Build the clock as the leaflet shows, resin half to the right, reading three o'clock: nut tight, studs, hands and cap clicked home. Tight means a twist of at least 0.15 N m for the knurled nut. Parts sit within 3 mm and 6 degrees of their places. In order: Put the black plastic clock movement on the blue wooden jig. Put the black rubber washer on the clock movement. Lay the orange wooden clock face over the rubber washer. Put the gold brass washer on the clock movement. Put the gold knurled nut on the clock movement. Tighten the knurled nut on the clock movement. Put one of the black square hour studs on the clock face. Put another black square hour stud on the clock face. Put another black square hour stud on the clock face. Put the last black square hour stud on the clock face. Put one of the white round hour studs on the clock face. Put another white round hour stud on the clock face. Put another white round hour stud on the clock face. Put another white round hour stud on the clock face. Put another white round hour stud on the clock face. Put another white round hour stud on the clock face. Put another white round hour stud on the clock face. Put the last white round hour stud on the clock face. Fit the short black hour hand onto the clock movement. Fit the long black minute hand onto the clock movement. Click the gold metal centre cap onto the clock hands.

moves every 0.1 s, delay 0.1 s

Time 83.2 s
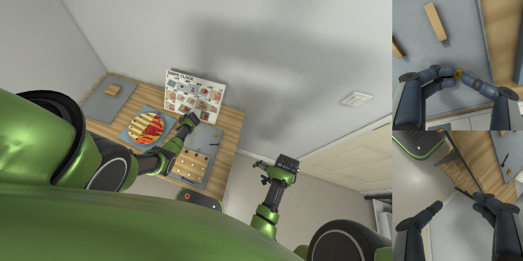C563 R588713296475591535448458574056t500463645i512536647m488536647e548654215 L481743377500600500430500571008t500514629i512487631m488491631e463650292

L499498498
L499496498
L500493498t500497499
L500487499i500504498m500501500
L500479499
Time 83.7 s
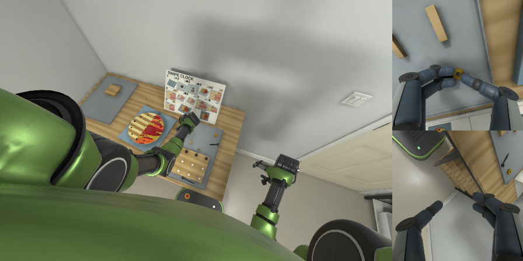C563 R588713295475591535448458574056t500463645i512536647m488536647e548654215 L480743376500600500430500571008t500514629i512487632m488491631e463650291

L500476499
L500477499
L500484499
L499490499
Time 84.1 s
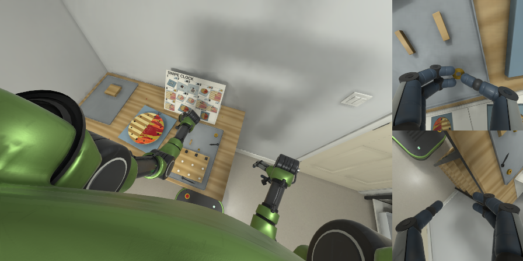C563 R588713295475591535448458574056t500463645i512536647m488536647e548654215 L481736376500600500430500571008t500514629i512487631m488491631e461651289

hold
hold
hold
hold
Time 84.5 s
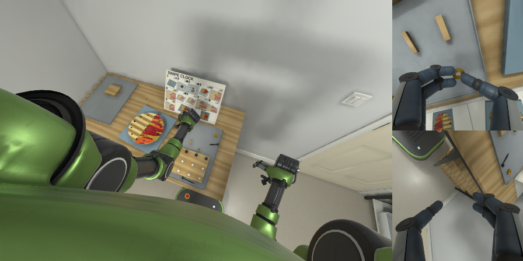C563 R588713295475591535448458574056t500463645i512536647m488536647e548654215 L480734376500600500430500571007t500514629i512487631m488491631e461652288

L499491499500499500500
L496483499500497500500
L485471500500490500500
L471465500500483500500
L453462500500474500500
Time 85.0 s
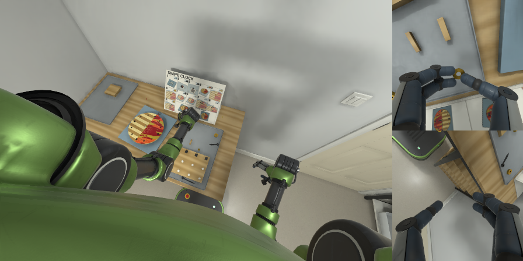C563 R588713295475591535448458574056t500463645i512536647m488536647e548654215 L479730376500600500428500569007t500514629i512487631m488491631e460652287

L438465500500467500500i500504498
L425474500500463500500t500497498
L418485500500462500500t500496498
L415493500500462501500
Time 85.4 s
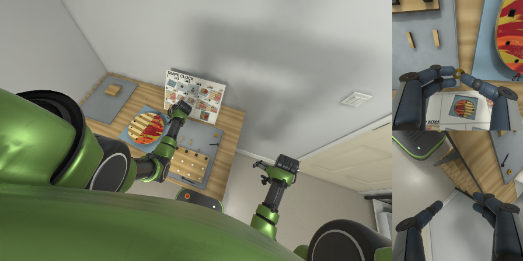C563 R588713295475591535448457574056t500463645i512536647m488536647e548654215 L463719377500600500410500544007t500514629i512487631m488491631e457652286

L414497500500462501500
L413499500499462501500
L414500500499463501500
L420500500500466501500
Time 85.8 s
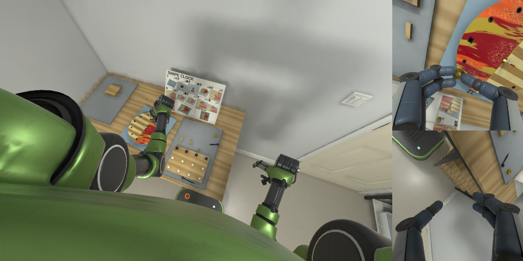C563 R588713295475591535448457574056t500463645i512536647m488536647e548654215 L437718377501600500400501505007t500513629i512487631m488491631e452651290

L429501500500470501500
L448505499500478501500
L467509499500486501500
L484509499t500497498
